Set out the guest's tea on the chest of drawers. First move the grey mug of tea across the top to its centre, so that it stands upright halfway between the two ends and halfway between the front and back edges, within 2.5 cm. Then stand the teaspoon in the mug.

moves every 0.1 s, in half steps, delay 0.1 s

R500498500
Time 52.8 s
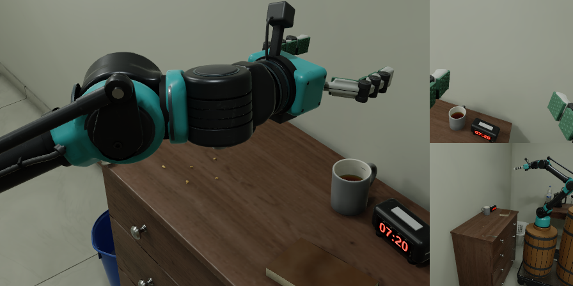C536 R538613452565521573574503433116

R499502503499498498500
R501508508496494493500
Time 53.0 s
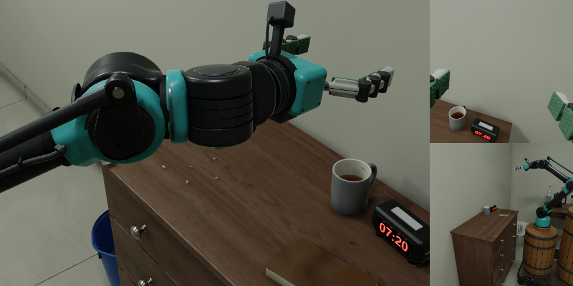C536 R538613452565521573574502433116

R504518518489486487500
R505528528483476480500
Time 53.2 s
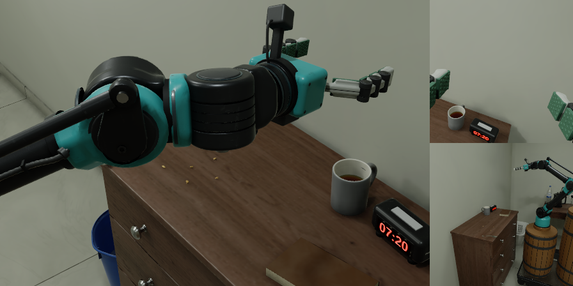C536 R538615454563520575577496437116

R507534536479468473500
R508540539475462468500
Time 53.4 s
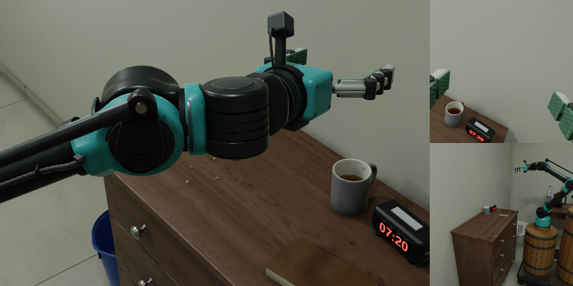C536 R539619458556520581583483447116

R506542540472460465500
R507544542472460465500
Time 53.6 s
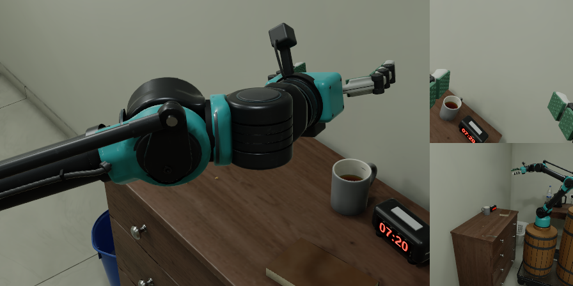C536 R540624463546522586586467462116

R508546544472460465500
R508546544470458465500
